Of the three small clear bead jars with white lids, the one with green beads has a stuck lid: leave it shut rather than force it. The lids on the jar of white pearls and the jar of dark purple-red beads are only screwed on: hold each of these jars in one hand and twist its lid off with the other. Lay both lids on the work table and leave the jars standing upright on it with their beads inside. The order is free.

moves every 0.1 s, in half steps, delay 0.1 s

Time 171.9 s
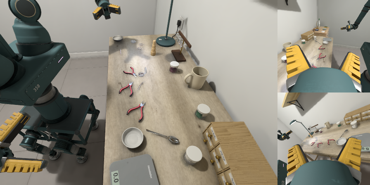C548 R445582286580507559553538424087e386499276 L465568448531507405405512470087e410491483

hold
R500506500 L500506500
R500518500e500518500 L500518500e500518500
R500534500e500534502 L500534500e498534500
R500546500e500546500 L500546500e500546500
R500552500e503552495 L500552500e505550503
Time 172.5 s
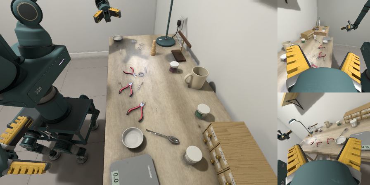C548 R445588286580507559553538424087e386503275 L465573448531507405405512470087e410495484

R500550500e503548495 L500548500e505546503
R500540500e500540500 L500540500e500540500
R500538500e500538502 L500538500e500540500
R500540500e500540500 L500540500e500540500
R500534500e497534503 L502534500e497536497
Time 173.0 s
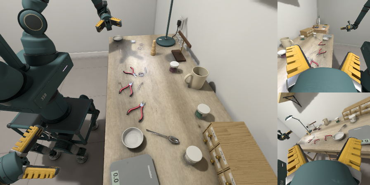C548 R445600286580507559553538424087e387515275 L465586448531507405405512470087e410507484

R500516500e494520509 L500518500e491522494
hold
hold
hold
hold
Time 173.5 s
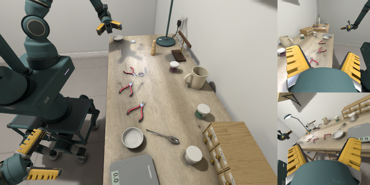C548 R445603286580507559553538424087e386520276 L465589448531507405405512470087e409512483

R510502501498502501500 L504504491
R524502502497502503500 L510506478500498500500
R543504503495504505500 L519510459500496502500
R557506502492506506484 L527514443498496501500
R576506503488508507500 L534520424498494501500
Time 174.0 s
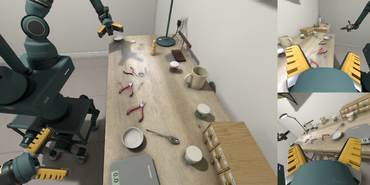C548 R452604286581511557550537422087e388520277 L468590441533507406406511468087e411513483

R592506503485510509500 L539524411497492503500
R598508505487510511500 L541524405499492504500
R604508506484510512500 L544526402499492504500
R602506504484512512500 L543526404498492501500
R602506504485512511500 L543526404498492501500
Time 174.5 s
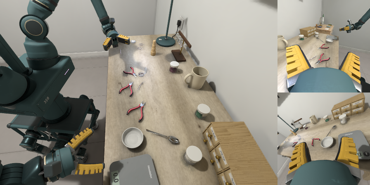C548 R478606287584526548540530414072e397520281 L480597416538505408408508462087e424519479

R602508504485512511500 L543524406499490504500
R604508504484512512500 L544524402499490504500
R604508506484512512500 L546526402497492503500
R604508506485512511500 L545526404498492501500
R602508504485510511500 L543526406500490502500
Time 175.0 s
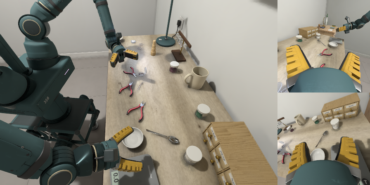C548 R506608289585540535528521407072e410523286 L492604390545504411411504456087e440529470

R602506504482510512500 L543528404499490504500
R604506504482512512500 L545536406497492503500
R604508504485512511500 L543542414498492501500
R602516504485512511500 L534548430498492501500
R595522502482512512500 L526548449498492501500
